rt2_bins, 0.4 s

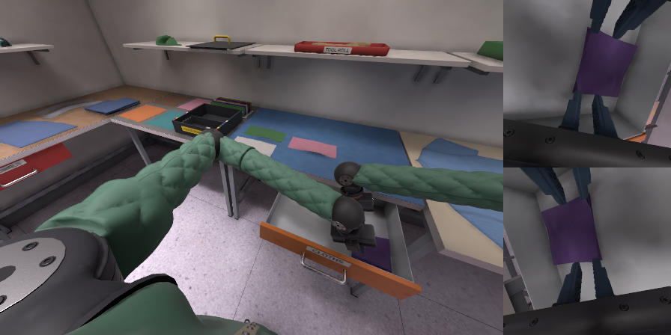R 609 -191 697, -18 -46 -87, 1 88 -47, 18. L 506 -185 698, 14 -47 -87, -1 -88 47, 18. Base. Camera 140 33 1267, 69 31 -65, 41 -91 -1

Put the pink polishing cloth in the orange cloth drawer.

0 129 131 138 135 127 128 213 129 130 137 134 128 128 214 128 128 128
